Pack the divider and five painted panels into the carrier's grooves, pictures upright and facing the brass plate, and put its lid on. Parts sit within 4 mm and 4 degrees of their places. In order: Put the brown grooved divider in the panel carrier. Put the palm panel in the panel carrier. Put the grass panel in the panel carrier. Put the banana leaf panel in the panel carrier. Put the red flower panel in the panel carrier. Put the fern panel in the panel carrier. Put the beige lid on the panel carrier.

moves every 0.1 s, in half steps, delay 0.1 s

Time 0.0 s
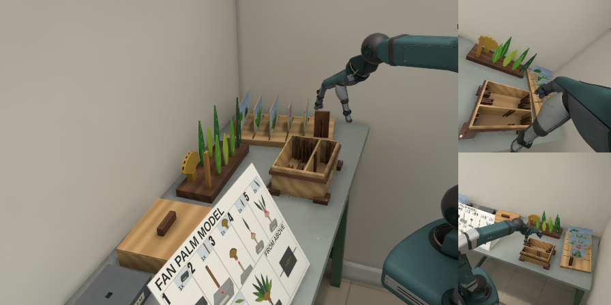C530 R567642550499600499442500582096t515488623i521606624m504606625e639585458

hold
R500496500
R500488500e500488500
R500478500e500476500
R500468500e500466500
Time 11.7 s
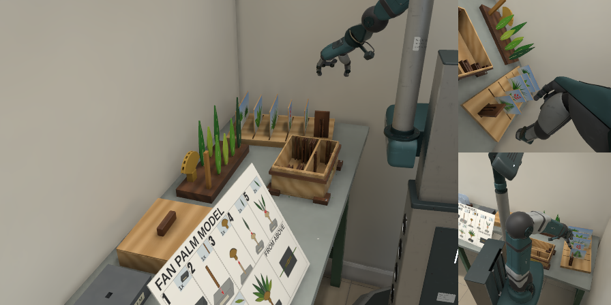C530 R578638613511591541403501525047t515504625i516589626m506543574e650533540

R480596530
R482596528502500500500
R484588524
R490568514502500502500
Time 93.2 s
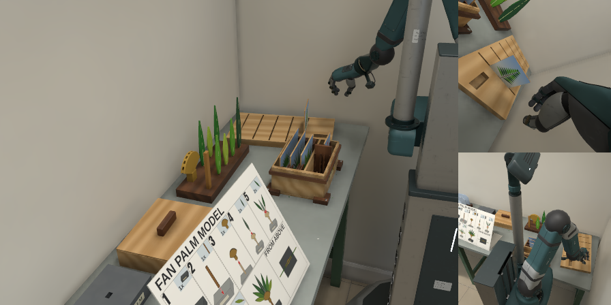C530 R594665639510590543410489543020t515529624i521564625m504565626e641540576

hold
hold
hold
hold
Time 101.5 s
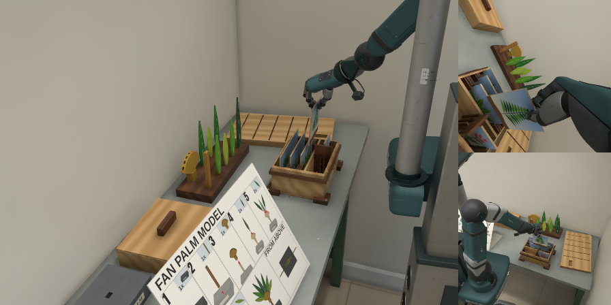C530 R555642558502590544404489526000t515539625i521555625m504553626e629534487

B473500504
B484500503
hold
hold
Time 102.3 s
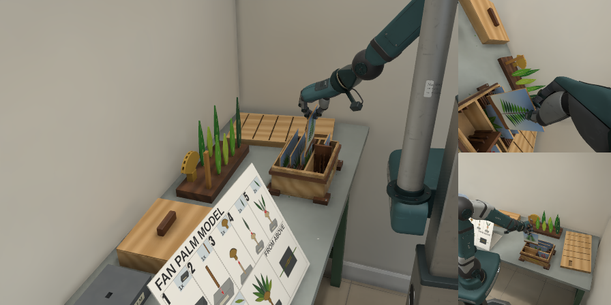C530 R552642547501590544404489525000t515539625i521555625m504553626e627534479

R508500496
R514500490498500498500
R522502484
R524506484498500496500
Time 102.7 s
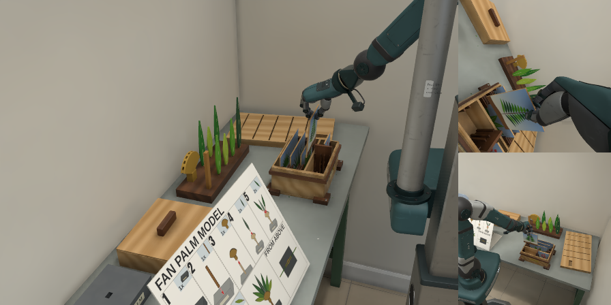C530 R554642546502590543404490525000t515539625i521555625m504553626e629533478

R520522492
R512538502
R506538506500502498500
R504528506
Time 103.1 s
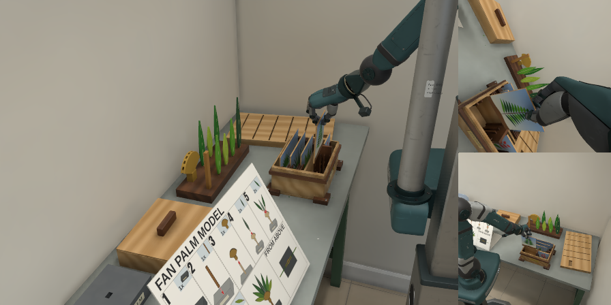C530 R557648545504590543404492526000t515539625i521555625m504553626e626534480

R504512502502500500500
R502504500
hold
hold
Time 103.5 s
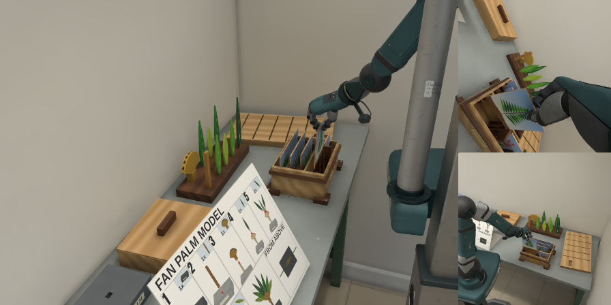C530 R558651545504590543404492526000t515539625i521555625m504553626e625534482

hold
hold
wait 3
R500504502
R502510506500500498500
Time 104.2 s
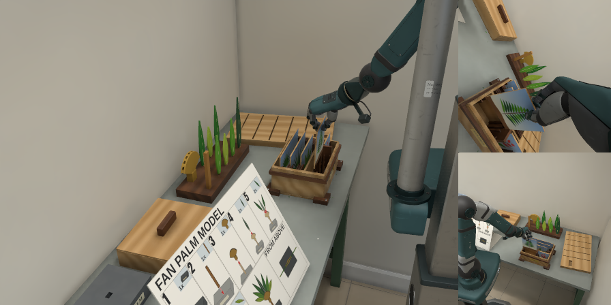C530 R558651545504590543404492526000t515539625i521555625m504553626e624534482

R502512506
R502512502
R502514500
R502514500
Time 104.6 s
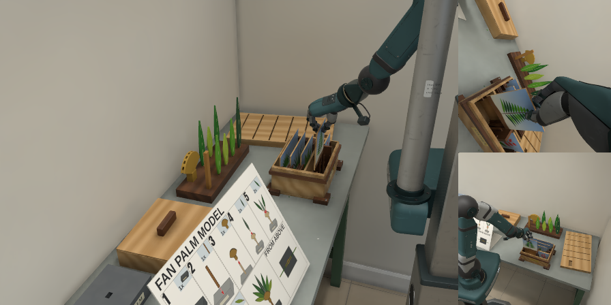C530 R558653546505590543404493526000t515539625i521555625m504553626e622535484

R500512500
R500510498
R500506498
hold
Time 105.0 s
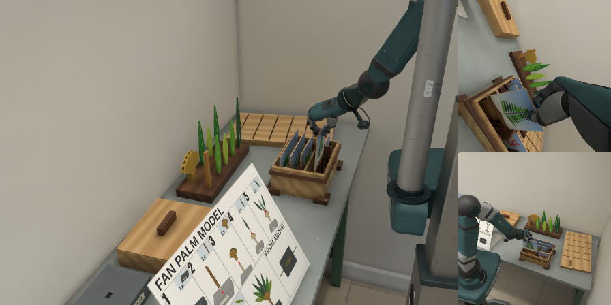C530 R558656546505590543404493526000t515539625i521555625m504553626e620536486

hold
R498514502498500498500
R498532504496502498500
R498546504
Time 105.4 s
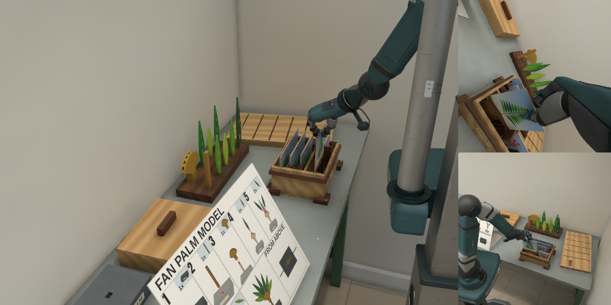C530 R558658546506590542404494526000t515539625i521555625m504553626e618537488

R500552500
R500556498
R500556498
R500548500
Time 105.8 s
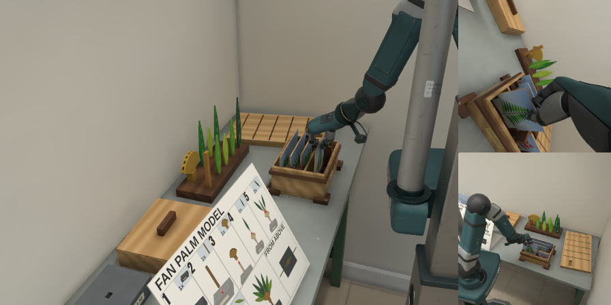C530 R558670546506591541404494527000t515539625i521555625m504553626e608542497

R500536500
R500520500
hold
hold
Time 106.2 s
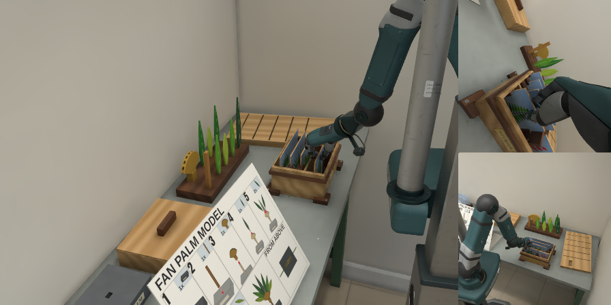C530 R558676546506591542404494527000t515539625i521555625m504553626e604545501

hold
Rt500505499i500498499m500498499
Rt500502500i500499500m500499500
Rt500499500i500501500m500501500
Rt500497500i500503500m500503500
Rt500496500i500504500m500504500
Rm500503500
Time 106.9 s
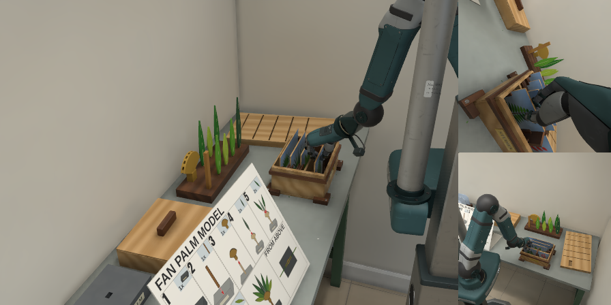C530 R558676546506591542404494527005t515536625i521557625m504556626e604545501

Rt500499500i500501500m500503500
Rm500501499
R502498500t500501499
R502484498
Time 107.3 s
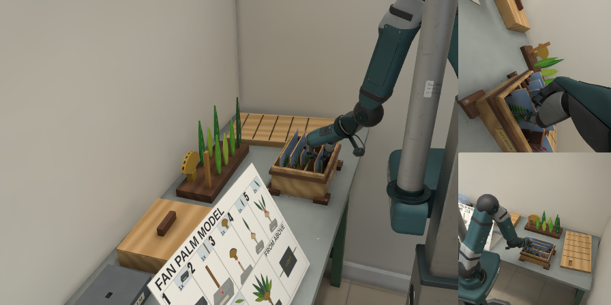C530 R558676546506591542404494527008t515535625i521558626m504558626e604545501

R500468498t500496500i500504500m500505500
R500452498t500483500i500516500m500515500
R500438500i500517500m500516500
R500422500m500513500
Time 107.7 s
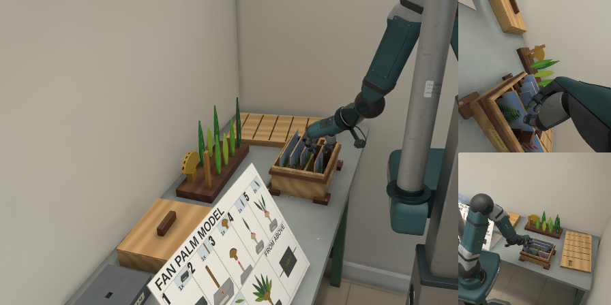C530 R558668546506591542404494527024t515527625i521567626m504566625e609541496

R502408500i500505500m500506500
R502400500
R500402500
R500408502
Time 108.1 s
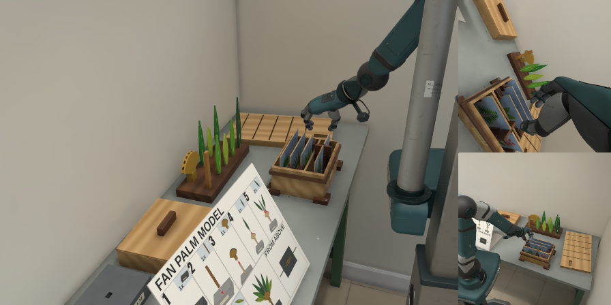C530 R558648546506591542404494527042t515519624i521575626m504575625e624534482

R500416502
R500434502
R500456500
R500480500
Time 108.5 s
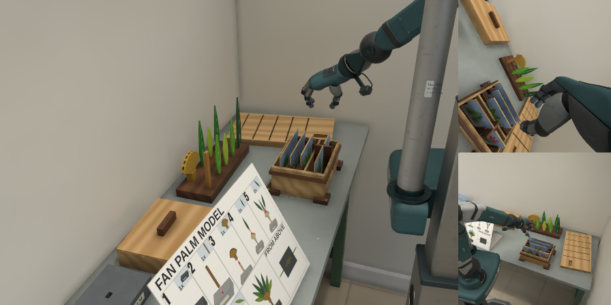C530 R558631546506591542404494527042t515518624i521575626m504575625e636533471

R500494500
hold
hold
B500500501
B497500508
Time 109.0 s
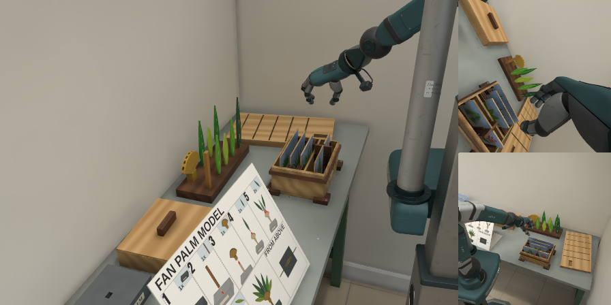C530 R558630546506591542404494527042t515518624i521575626m504575625e637533471

B493500521
B489500536
B485499550
R498500500 B481499561
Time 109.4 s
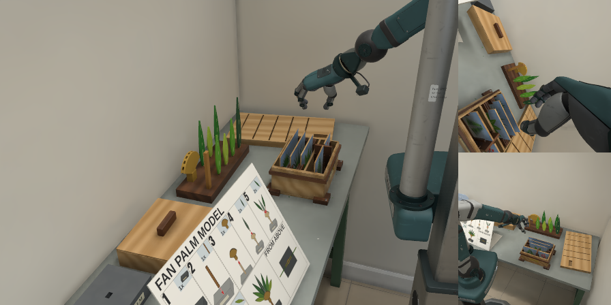C530 R548631534502591542402494517042t515518624i521575626m504575625e634533466

R498500498 B478499567
B477499571
R502498498500498500500 B476498574
B477498572
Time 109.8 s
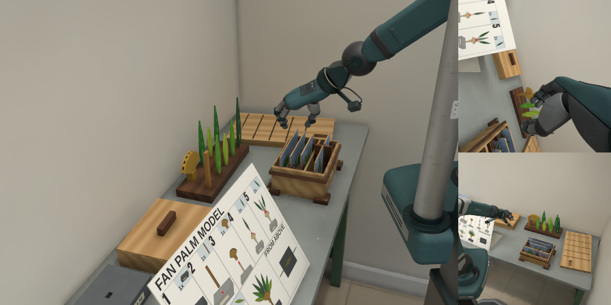C530 R532630504493591541400494496042t515518624i521575626m504575625e631533457

R500500500500500500500 B479499564
B482499555
B486499545
B490499532
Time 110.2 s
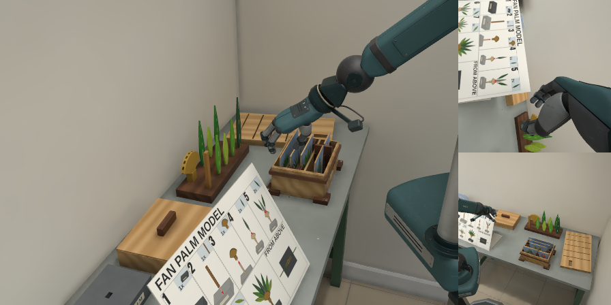C530 R525631481487591540402494480042t515518624i521575626m504575625e629533450

R502500502 B495500516
R502500504 B500500507
B504500513
B508500528
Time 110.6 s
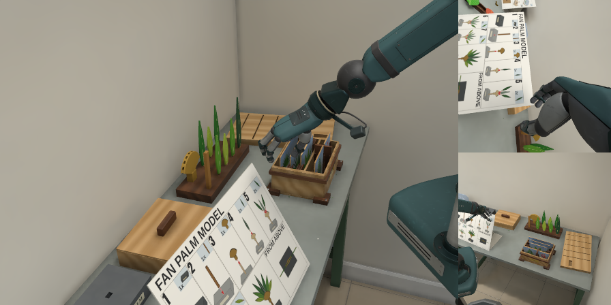C530 R523630474484591539403494475042t515518624i521575626m504575625e629533448

B512500543
R500500498 B515500555
B518501565
B520501571
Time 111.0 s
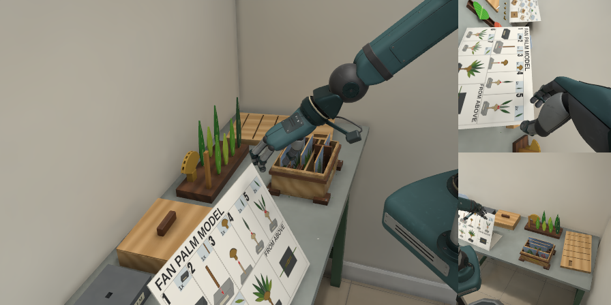C530 R517630464479591537408494462042t515518624i521575626m504575625e626533451

B520501574
R498500500 B520501573
B519501570
B518501564
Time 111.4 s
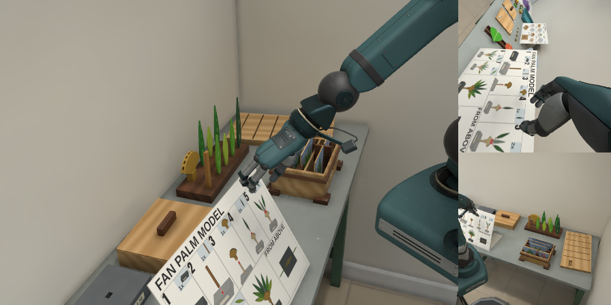C530 R509630443471591530419494441042t515518624i521575626m504575625e617533458

B515501554
R502500500 B512500542
B508500529
B504500515
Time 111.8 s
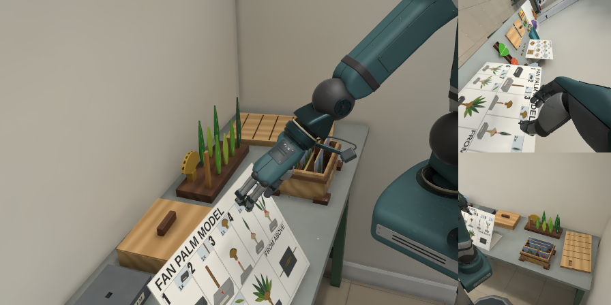C530 R507631432467591526428494431042t515518624i521575626m504575625e612533461

R500500502
hold
hold
hold
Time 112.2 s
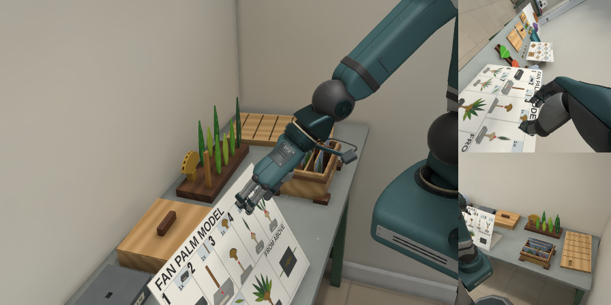C530 R507631431467591526428494430042t515518624i521575626m504575625e612533461

hold
R490500510498506498500
R476500522494514496500
R461500537490522494500
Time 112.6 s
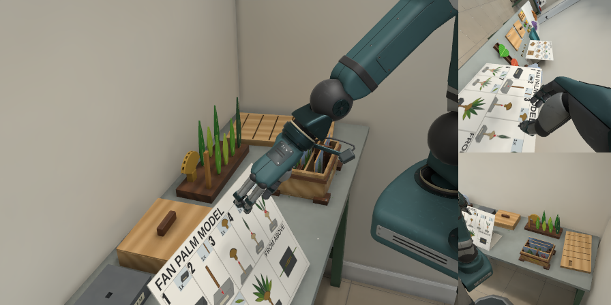C530 R506631433469591526426494433042t515518624i521575626m504575625e611533461

R451500549488528492500
R445500557488532492500
R441500561486534492500
R439500563486534494500
